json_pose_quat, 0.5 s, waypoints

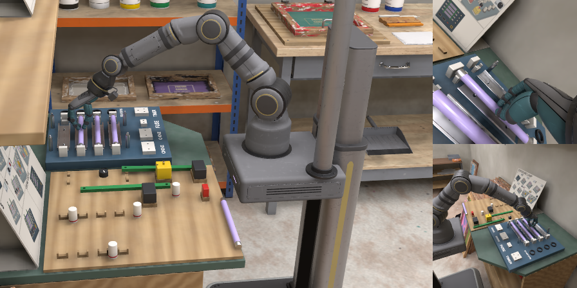R 604 -135 69, 0 0 -100, 100 0 0, 3, tips 13 31 104, 17 48 105, 4 45 103. Base. Camera 558 1709 969, -18 -87 -46, -98 17 5
{"arm": {"position": [0.604, -0.135, 0.069], "rotation": [0.001, 0.707, 0.708, 0.000], "gripper": 0.003, "thumb": [0.013, 0.031, 0.104], "index": [0.017, 0.048, 0.105], "middle": [0.004, 0.045, 0.103]}, "base": [0.000, 0.000, 0.000]}

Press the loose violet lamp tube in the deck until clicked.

{"arm": {"position": [0.604, -0.135, 0.057], "rotation": [0.002, 0.706, 0.708, -0.002], "gripper": 0.021, "thumb": [0.013, 0.023, 0.104], "index": [0.017, 0.057, 0.106], "middle": [0.003, 0.057, 0.106]}}
